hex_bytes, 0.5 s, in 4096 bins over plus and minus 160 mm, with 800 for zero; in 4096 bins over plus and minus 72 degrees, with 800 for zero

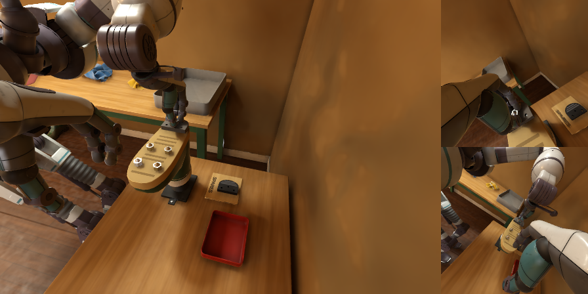R -201 237 209, 0 100 0, 23 0 97, 76, tips 21 10 154, 30 106 155, 6 106 154. L -121 331 529, 0 100 0, -24 0 -97, 8, tips 22 -43 152, 33 -72 153, 8 -72 153. Camera 632, 3 64 77, 100 -5 0

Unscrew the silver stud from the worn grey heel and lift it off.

7FD8048008008008005C18008008008008008008008008007FE7F47F97F980173EFFF800800800800800800800800800
